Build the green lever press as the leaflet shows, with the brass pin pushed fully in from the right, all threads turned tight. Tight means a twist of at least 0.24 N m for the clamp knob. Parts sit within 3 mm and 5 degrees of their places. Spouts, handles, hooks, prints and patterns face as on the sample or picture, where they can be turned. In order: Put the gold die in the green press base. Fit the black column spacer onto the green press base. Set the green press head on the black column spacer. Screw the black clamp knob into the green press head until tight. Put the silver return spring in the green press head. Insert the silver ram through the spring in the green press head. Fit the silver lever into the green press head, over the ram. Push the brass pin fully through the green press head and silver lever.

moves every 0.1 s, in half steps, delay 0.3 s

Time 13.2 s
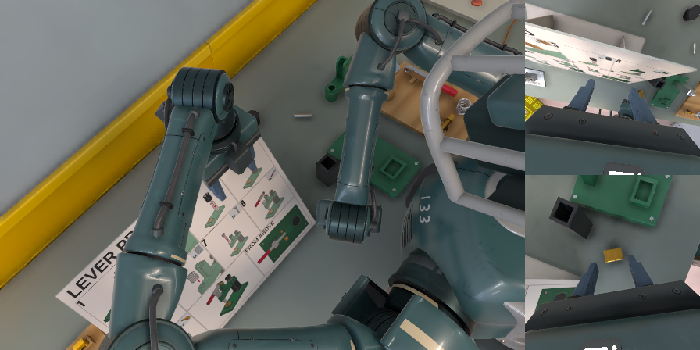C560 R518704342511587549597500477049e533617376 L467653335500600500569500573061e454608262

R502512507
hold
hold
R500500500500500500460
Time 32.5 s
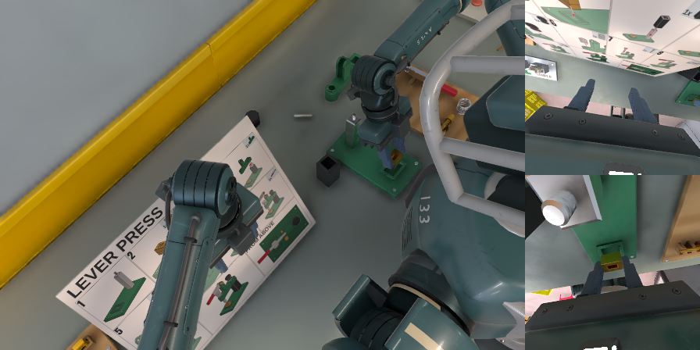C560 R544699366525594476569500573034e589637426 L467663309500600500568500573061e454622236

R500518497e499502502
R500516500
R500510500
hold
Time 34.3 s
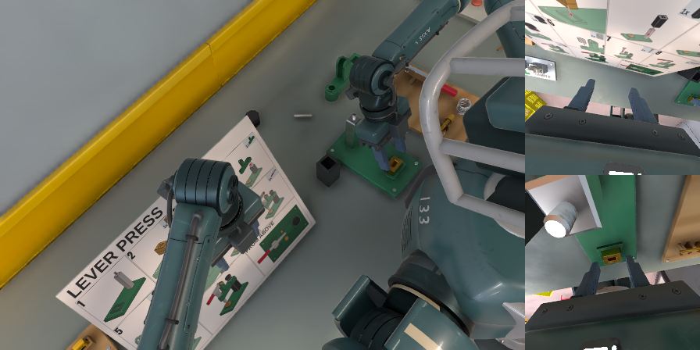C560 R543697368525594476570499571047e588637426 L467663310500600500569500573061e454621237

R482452557513532497500 L556522574500504500500
R482468557511534499500 L557522575e505464595
R484478557513534500500 L559522577501504498500e511468597
R486484555514532499500 L558522578501504498500e513476598
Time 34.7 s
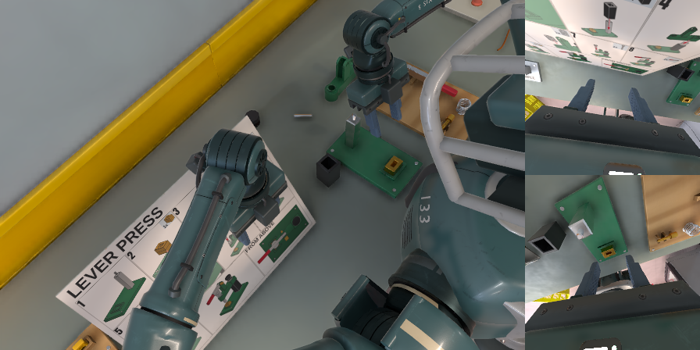C560 R539681378522595479582493557047e593628424 L477667323500600499570501571061e452615249

R483488556514534499500 L558524578501504498500e519484600
R486494555513534500500 L556526577502504501500e524490597
R487496554512534502500 L557526575502504501500e528496595
R487496554512534502500 L557530575501504498500e531502595
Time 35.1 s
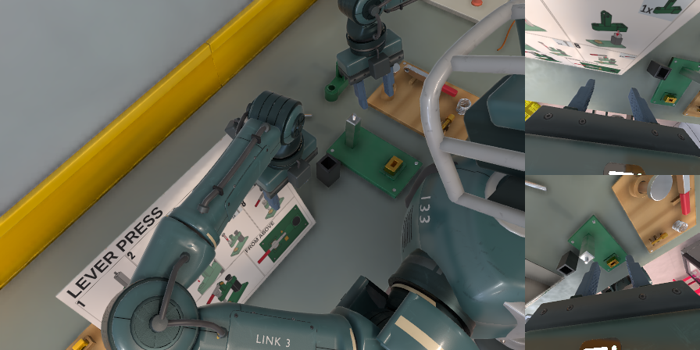C560 R536676390518597483594489533047e597625424 L490672340500600499572501569061e454608272

R485500553510534500500 L553536571501504498500e533510589
R485502553510534500500 L545542562e530516577
R487502551512534502500 L535544549503504500500
R487502551510534503500 L520536529
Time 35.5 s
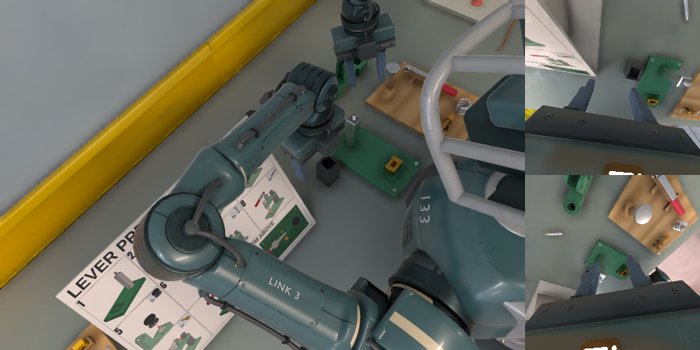C560 R533675403513598487599488506047e599624423 L503678357500600499575501566061e461607294

R487504551509534505500 L508524512
R488506550509534502500 L502512504500500500500
R489506548509534502500
R488510547509534505500
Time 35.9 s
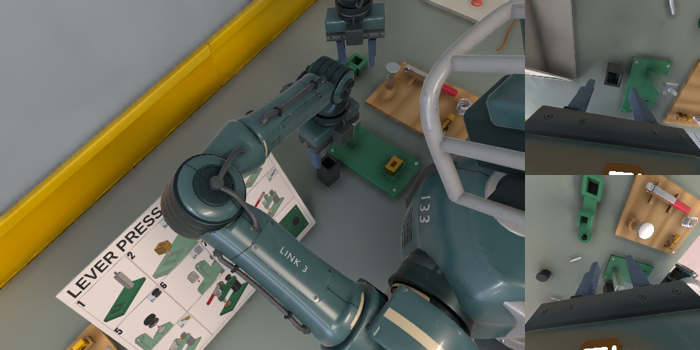C560 R529675414508599491597490479047e600624424 L509687366500600500576500565061e466611307

R488514547508534506500e501498498
R490520544506534505500
R491522536507532504500
R494524523505524504500 L500500500
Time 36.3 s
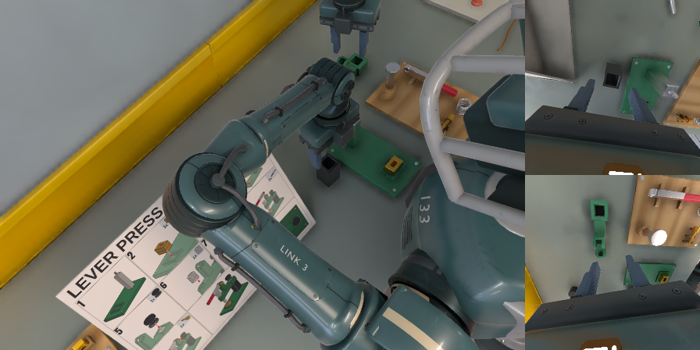C560 R527677425504600496588495453047e600625424 L509688366500600500576500565061e466611308

R497522510503514503500
R499514504502506501500
hold
hold
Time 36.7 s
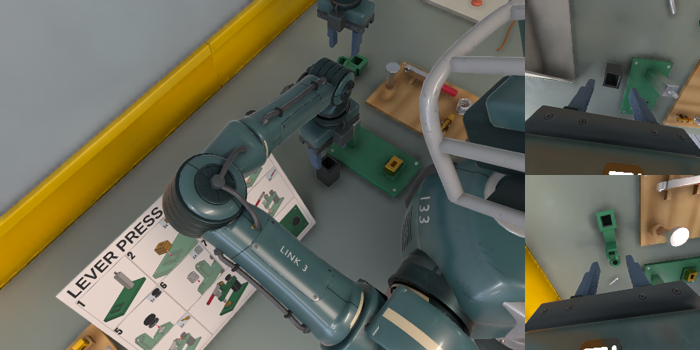C560 R525682432500600499576499435047e599626424 L509688366500600500576500565061e466612308

hold
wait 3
R501510498 L500508500
R500520497500500500491 L500518500500498500488
R500532497 L500532500
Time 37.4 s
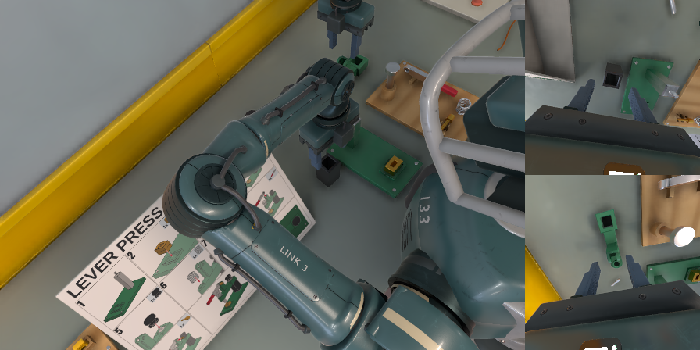C560 R525683432500600500575500434047e599627424 L509688366500600500576500565061e466612308

R500540497 L497540500
R500542497 L500540500e500512510
R501540498 L500538500e501510511
R500534500 L500532500
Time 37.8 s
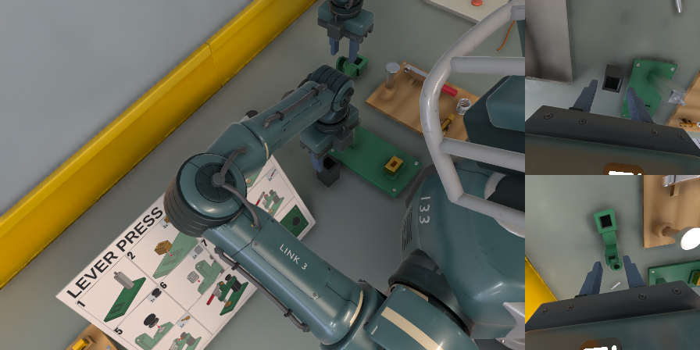C560 R525689432500600500575500434038e599628425 L509693366500600500576500565049e466613309

R500526500 L500522500
R500514500 L500510500
hold
hold
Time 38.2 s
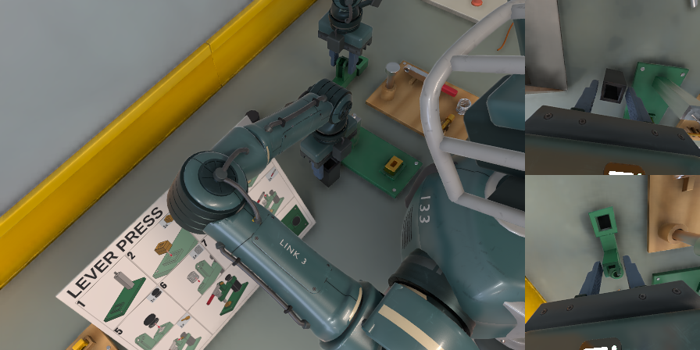C560 R525697431500600499575500434038e599631425 L509701366500600500576500565049e466616312

R500500500500500500462 L500500500500500500460
L500500500500500500460
L500500500500500500460
L500500500500500500464
hold
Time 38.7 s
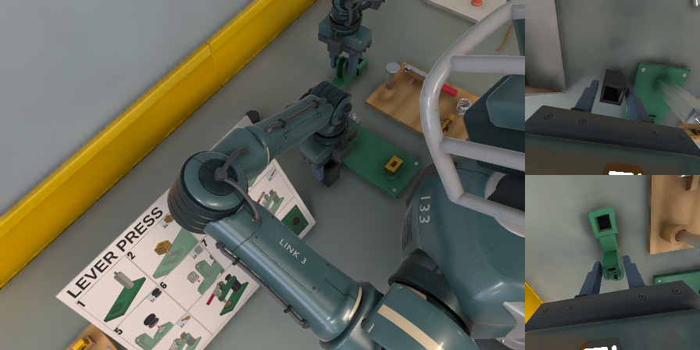C560 R525698431500600500575500434037e599632426 L509702366500600500576500565045e466617312

hold
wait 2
L500488500
L500472500
L503446503
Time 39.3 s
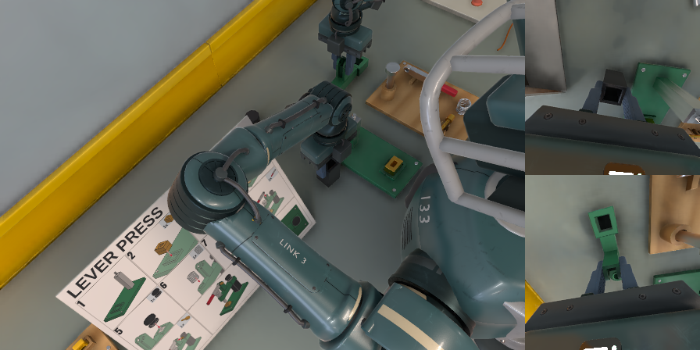C560 R525698431500600500575500434024e599632426 L509702366500600500576500565035e466617312

L505424507500498500500
L510410513e517462488
L518406522500496500500e528460497
R500500500500500500500 L532414539500494500500e540470517
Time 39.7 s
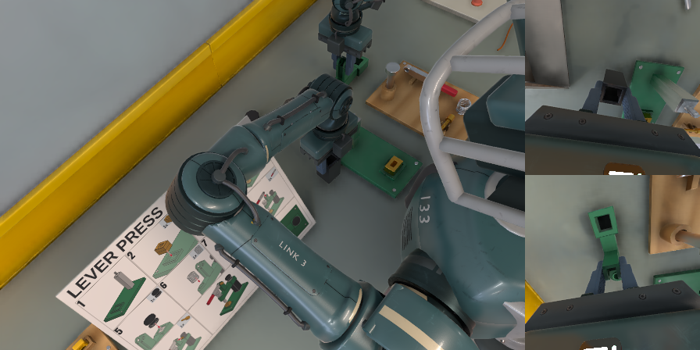C560 R525698431500600500575500434024e599632426 L509695366500600500576500565035e466614310

L542430553498494499500e551482536
L549454561498492499500e557492547
L547474559500492500500e556500548
L537486546502494501500
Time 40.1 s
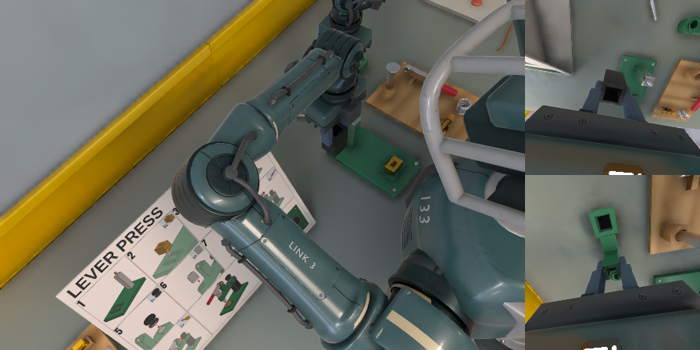C560 R525698431500600500575500434024e599632426 L513675371500600500573500568035e472607310

L521492528
L508496512501498498500
hold
L500500500
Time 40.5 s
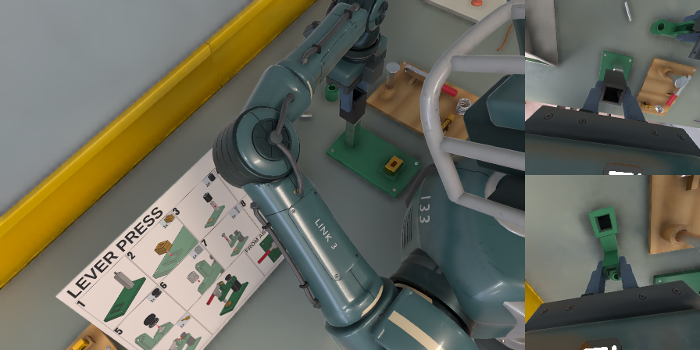C560 R525698432500600500575500434024e599632426 L523668383500600499570501572035e484606320

hold
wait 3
L500510500
L498522499
L498530499
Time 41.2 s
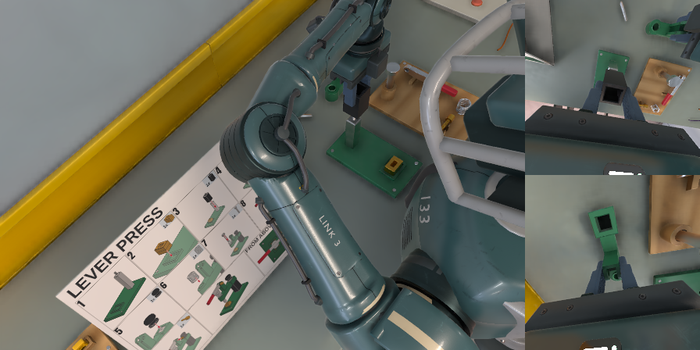C560 R525698432500600500575500434024e599632426 L524667385501600500569500572035e485607321

L497530500
L500528500
L500530500
L500540500e501508506
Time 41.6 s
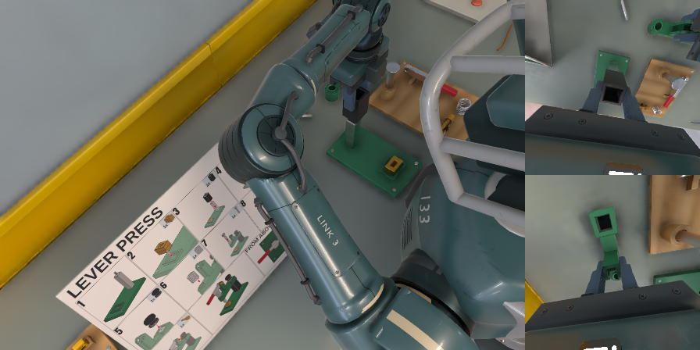C560 R525698432500600500575500434024e599632426 L524671385501600500569500572035e484608322

L500552500
L500564500
L498570499
L500560500
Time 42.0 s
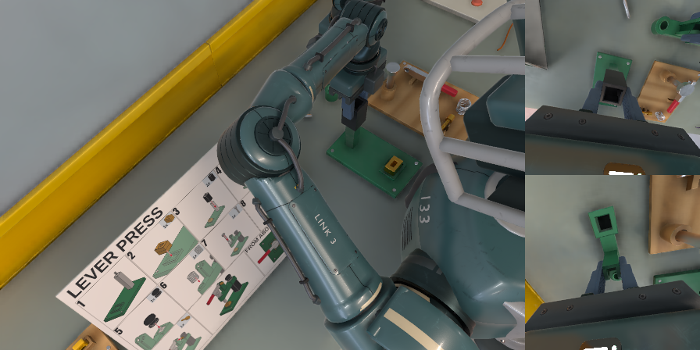C560 R525698431500600500575500434024e599632426 L524679385501600500569500572035e483611323

L500548500
L500532500
L501520498
L500510500
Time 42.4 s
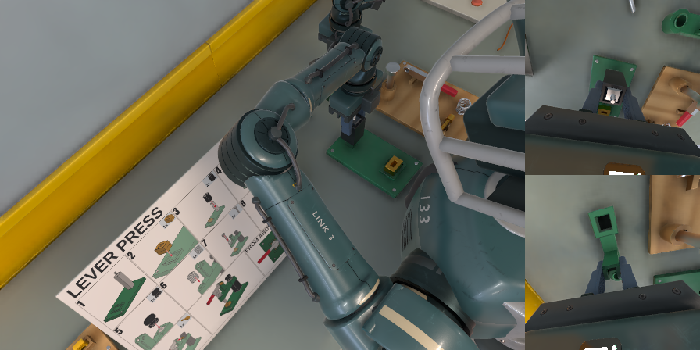C560 R525698431500600500575500434024e599632426 L524693385501600500569500572035e482617326

hold
hold
hold
L498500499500500500514
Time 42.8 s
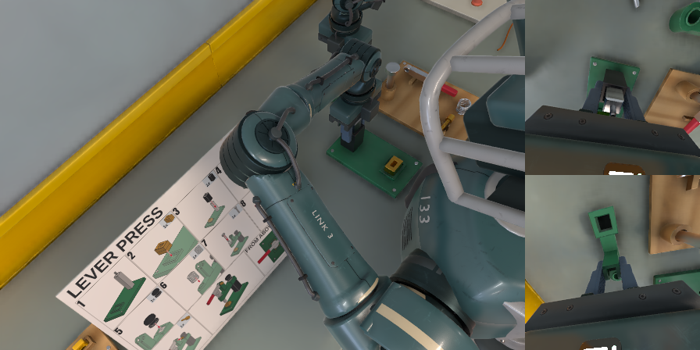C560 R525698431500600500575500434024e599632426 L524698385500600500569500572035e482619327

hold
hold
hold
hold
hold
